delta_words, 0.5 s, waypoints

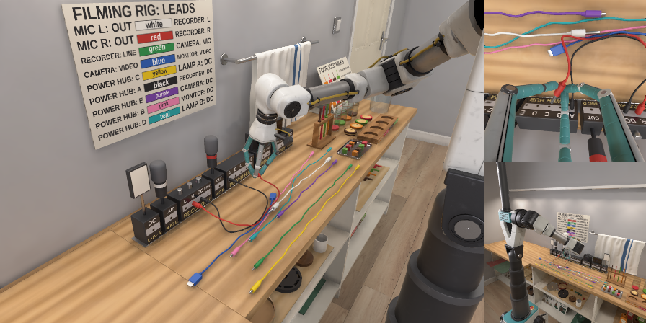R 38 516 908, -14 97 18, -90 -5 -43, 7, tips 0 -21 199, 4 1 199, -4 1 200. Base. Camera 600, 0 46 89, 100 0 0

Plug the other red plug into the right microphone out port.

R left 57 down 25 near 54 tipnear 1 ccw 26 open 5t500507498i486494494m514493494 B500500500
